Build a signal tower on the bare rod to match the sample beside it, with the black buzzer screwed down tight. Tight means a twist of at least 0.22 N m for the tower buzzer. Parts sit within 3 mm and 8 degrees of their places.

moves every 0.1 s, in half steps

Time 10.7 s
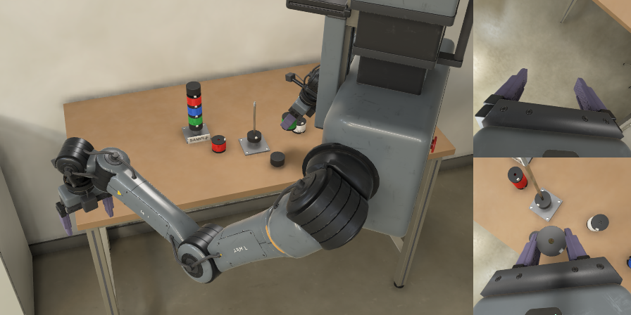C542 R540810646460588524552500585049e605685613 L411770496496600507583500556094e485738446

R487470510500536500500
R487470510500536500500
R486472508500536500500
R486472508500536500500
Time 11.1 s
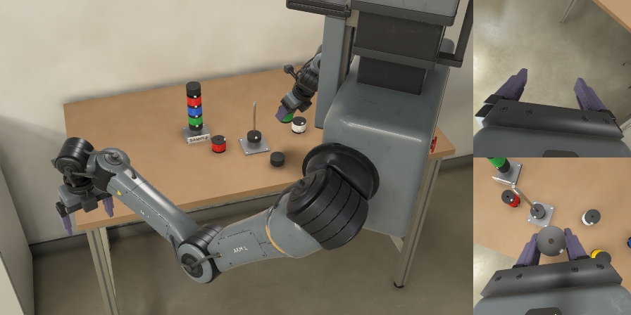C542 R537804648468588535574501567049e606683612 L411770496496600507583500556094e485738446

R486472508500536500500
R486472508500536500500
R484474508499536498500
R485474509499536498500
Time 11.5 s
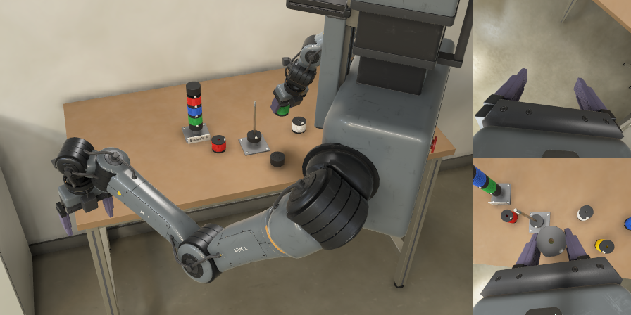C542 R534798650479588542590501545049e604683613 L411770496496600507583500556094e485738446

R483474510500536500500
R481474511500536500500
R480476510499536498500
R477476509501536497500e451510508
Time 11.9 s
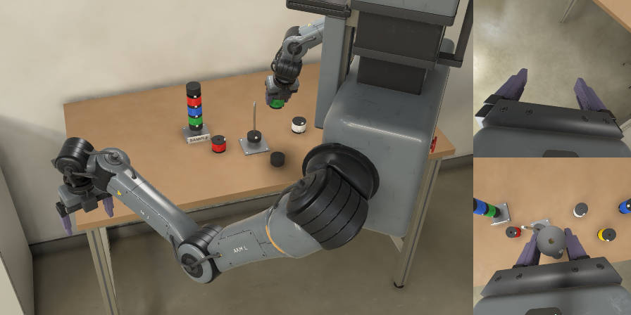C542 R530792652491589546598501518049e598685614 L411770496496600507583500556094e485738446

R476480510502536499500e441508507
R471480510500536500500e440510505
R469484511500536500500
R468490512500536500500
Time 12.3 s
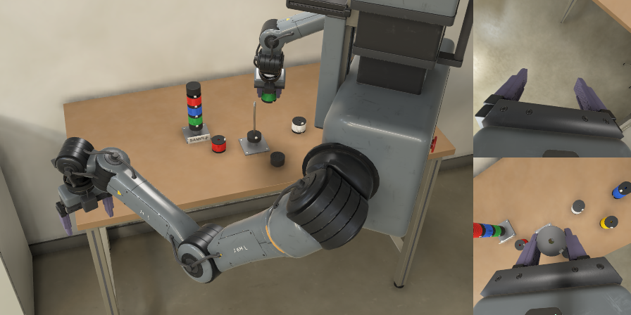C542 R523788654504588547600501491049e586687616 L411770496496600507583500556094e485738446

R465494512499536498500
R465496512499536498500
R465500512502532499500
R468508510502526499500
